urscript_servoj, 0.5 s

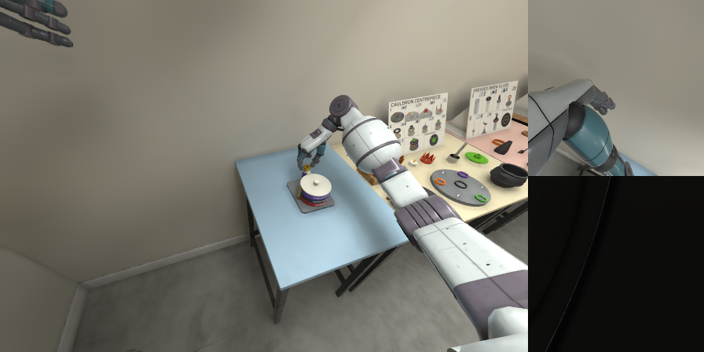R joints 62 32 -27 71 81 -101 -77, 747 -281 972, 0 0 -100, -14 99 0, 16, tips 20 35 153, 24 87 155, 8 55 82. L joints 75 61 -16 117 75 -86 108, 657 308 1470, 40 -79 -46, -76 -57 32, 119, tips 21 14 152, 30 -130 154, 6 -130 154. Torso joints 535. Base. Camera 152 -11 1516, 71 -10 -70, -13 -99 0
servoj([1.0789, 0.5612, -0.4658, 1.2439, 1.4063, -1.7704, -1.3489]) # right
rq_move(222) # right
set_thumb([0.020, 0.035, 0.153]) # right
set_index([0.024, 0.087, 0.155]) # right
set_middle([0.008, 0.055, 0.082]) # right
servoj([1.3026, 1.0626, -0.2835, 2.0395, 1.3016, -1.5083, 1.8833]) # left
rq_move(0) # left
set_thumb([0.021, 0.014, 0.152]) # left
set_index([0.030, -0.130, 0.154]) # left
set_middle([0.006, -0.130, 0.154]) # left
set_torso([0.535])
set_base([0.000, 0.000, 0.0000])

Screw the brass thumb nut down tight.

rq_move(255) # right
set_thumb([0.006, 0.051, 0.153]) # right
set_index([0.038, 0.072, 0.153]) # right
set_middle([0.008, 0.055, 0.084]) # right
set_base([0.000, 0.000, 0.0001])
